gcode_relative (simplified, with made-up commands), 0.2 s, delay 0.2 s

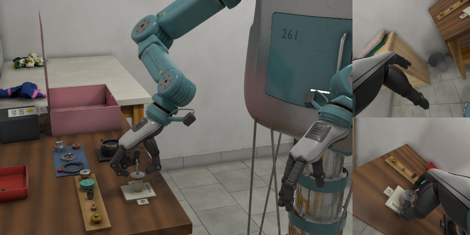R 414 -229 844, 3 6 -100, 92 -40 0, 23, tips 17 20 107, 17 73 108, 6 44 67. L 280 119 899, 0 0 -100, -100 0 0, 96, tips 15 12 123, 21 -106 124, 4 -106 125. Camera 952 517 1306, -62 -71 -33, -75 66 0

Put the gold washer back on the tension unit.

T1 G91 G1 X-0.1 Y0.1 Z5.9 A0.0 B0.0 C0.0 S24.8
T1 M100 (middle) 0.0 -0.3 1.4
